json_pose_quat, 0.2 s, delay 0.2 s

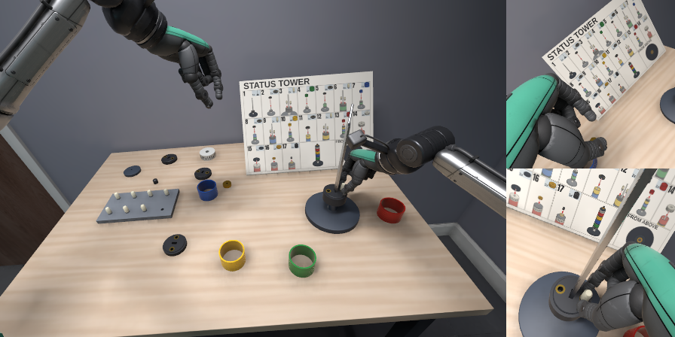R 641 14 857, -9 28 -96, 95 32 1, 3, tips 15 35 124, 16 61 126, 6 45 63, -10 43 57, -22 41 51. L 544 283 1099, 1 -29 -96, -100 0 -1, 13, tips 15 -27 125, 15 -66 126, 6 -43 75, -10 -41 66, -21 -39 59. Base. Head 22 28. Camera 162 35 1263, 72 33 -61, 37 -93 -7
{"right": {"position": [0.641, 0.014, 0.857], "rotation": [0.119, -0.578, -0.802, -0.090], "gripper": 0.003, "thumb": [0.015, 0.035, 0.124], "index": [0.016, 0.061, 0.126], "middle": [0.006, 0.045, 0.063], "ring": [-0.010, 0.043, 0.057], "little": [-0.022, 0.041, 0.051]}, "left": {"position": [0.544, 0.283, 1.099], "rotation": [0.101, 0.700, -0.699, 0.106], "gripper": 0.013, "thumb": [0.015, -0.027, 0.125], "index": [0.015, -0.066, 0.126], "middle": [0.006, -0.043, 0.075], "ring": [-0.010, -0.041, 0.066], "little": [-0.021, -0.039, 0.059]}, "base": [0.000, 0.000, 0.000], "head": [0.387, 0.493]}

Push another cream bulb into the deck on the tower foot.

{"right": {"position": [0.640, 0.014, 0.859], "gripper": 0.010, "thumb": [0.016, 0.031, 0.124], "index": [0.015, 0.064, 0.125], "middle": [0.006, 0.044, 0.068], "ring": [-0.010, 0.041, 0.062], "little": [-0.021, 0.039, 0.055]}, "left": {"gripper": 0.012, "middle": [0.006, -0.044, 0.075], "ring": [-0.010, -0.041, 0.067]}, "head": [0.386, 0.493]}
